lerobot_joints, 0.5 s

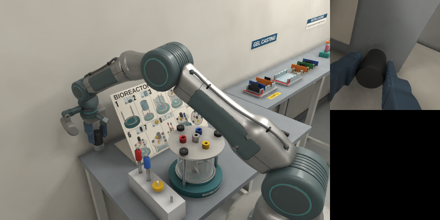R joints -15 52 66 -3 52 12, 749 177 90, 18 1 -98, -6 100 0, 40. Torso joints 149. Base. Camera -100 491 698, 67 -56 -49, -66 -75 -4
{"j1.pos": -14.5, "j2.pos": 51.7, "j3.pos": 65.9, "j4.pos": -2.7, "j5.pos": 52.3, "j6.pos": 12.5, "grip.pos": 45, "t1.pos": 149.5, "forward.pos": 0.0, "left.pos": 0.0, "turn_left.pos": 0.0}

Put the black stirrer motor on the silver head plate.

{"j1.pos": -14.7, "j2.pos": 43.6, "j3.pos": 75.2, "j4.pos": -2.8, "j5.pos": 51.1, "j6.pos": 12.7, "grip.pos": 34, "t1.pos": 149.6, "forward.pos": 0.1, "left.pos": 0.2, "turn_left.pos": 0.0}
